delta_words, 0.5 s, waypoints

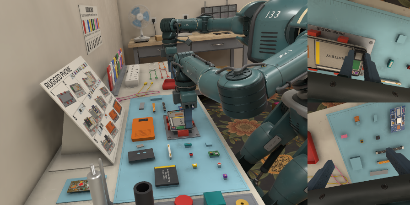R 59 275 1106, 0 100 0, 3 0 -100, 110. L 83 365 752, 1 100 0, 3 0 -100, 21. Base. Camera 408, -3 35 94, 100 9 0

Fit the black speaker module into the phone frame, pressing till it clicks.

R tipaway 0 L right 1 down 2 ccw 1 tipleft 1 open 4 B499500500
